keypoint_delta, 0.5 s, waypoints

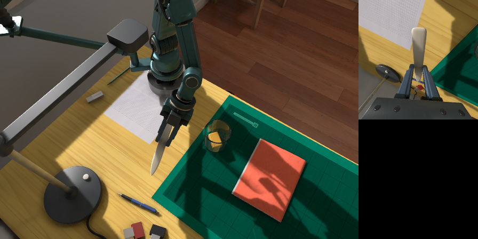R -63 720 334, -37 88 -31, 91 26 -33, 23. Camera 791, -2 87 49, 100 2 0

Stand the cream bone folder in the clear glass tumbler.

R521439512478482500460499544
